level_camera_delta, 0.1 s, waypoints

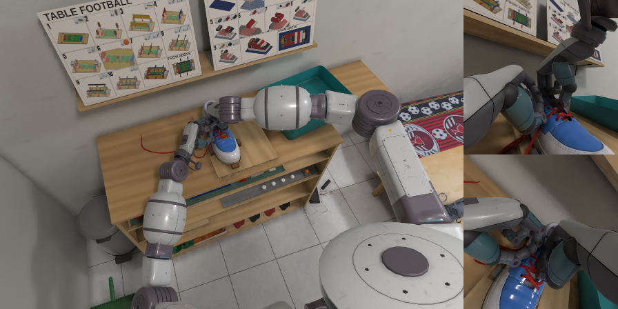R -46 955 753, 12 99 4, -45 2 89, 0, tips 24 50 133, 28 65 135, 9 54 84. L -81 953 739, 65 49 58, 24 60 -77, 0, tips 25 -50 133, 29 -65 136, 9 -56 78. Base. Camera 1826, 0 84 54, 100 0 0

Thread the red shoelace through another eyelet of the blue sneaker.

R502490497501500500501t501507496i501493496m500501495 L500500500499500500500t500493497i501507496m500500500 B500500500
